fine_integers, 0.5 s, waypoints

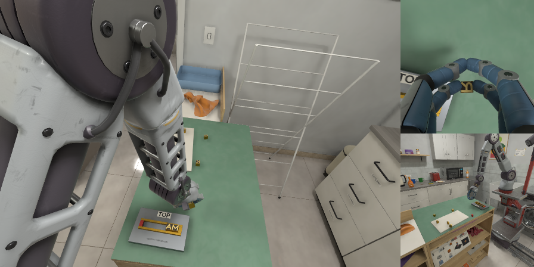R 644 -196 98, 39 -19 -90, 30 -90 32, 0, tips 18 -6 145, 18 5 146, -18 14 146, -18 -16 146. Base. Camera 298 -204 730, 74 0 -68, 9 -99 10
64360,-19636,9753,27840,5191,5123,0,1842,-552,14544,1842,521,14560,-1842,1425,14593,-1842,-1629,14608,0,0,0

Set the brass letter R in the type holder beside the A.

61422,-16008,10361,27305,13459,2103,0,1842,540,13991,1842,-1129,13705,-1842,-336,13864,-1842,270,13811,3,5,0
